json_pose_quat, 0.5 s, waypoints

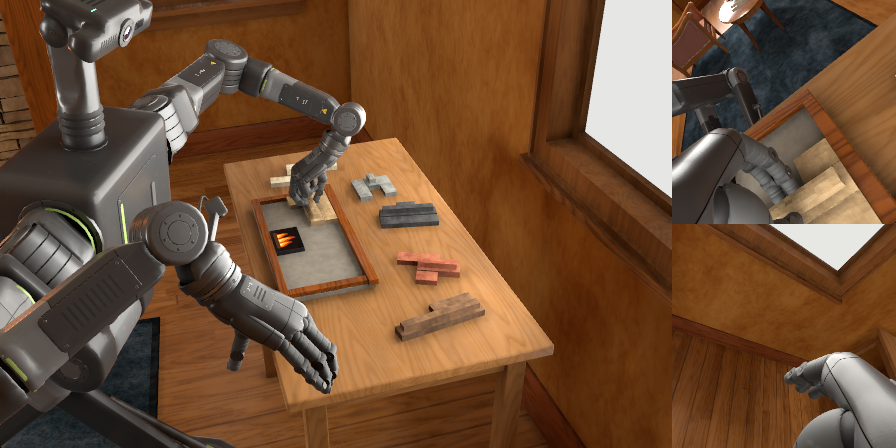R 408 -297 296, 0 -1 -100, 100 0 0, 96, tips 15 -12 123, 21 106 124, 4 106 125, -13 107 122, -28 104 102. L 276 517 45, 3 2 -100, 92 39 3, 12, tips 15 -34 123, 23 -61 125, 6 -61 125, -10 -43 56, -22 -42 51. Base. Camera 602 -919 910, -15 83 -54, 99 15 -4
{"right": {"position": [0.408, -0.297, 0.296], "rotation": [0.002, 0.708, 0.707, -0.002], "gripper": 0.096, "thumb": [0.015, -0.012, 0.123], "index": [0.021, 0.106, 0.124], "middle": [0.004, 0.106, 0.125], "ring": [-0.013, 0.107, 0.122], "little": [-0.028, 0.104, 0.102]}, "left": {"position": [0.276, 0.517, 0.045], "rotation": [0.006, 0.553, 0.833, 0.015], "gripper": 0.012, "thumb": [0.015, -0.034, 0.123], "index": [0.023, -0.061, 0.125], "middle": [0.006, -0.061, 0.125], "ring": [-0.010, -0.043, 0.056], "little": [-0.022, -0.042, 0.051]}, "base": [0.000, 0.000, 0.000]}

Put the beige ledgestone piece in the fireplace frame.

{"right": {"position": [0.409, -0.296, 0.296], "rotation": [0.000, 0.707, 0.707, -0.002]}, "left": {"position": [0.279, 0.514, 0.065], "rotation": [0.006, 0.554, 0.833, 0.016], "gripper": 0.028, "thumb": [0.015, -0.024, 0.124], "index": [0.023, -0.071, 0.125], "middle": [0.006, -0.071, 0.125], "ring": [-0.011, -0.042, 0.056], "little": [-0.021, -0.040, 0.052]}}
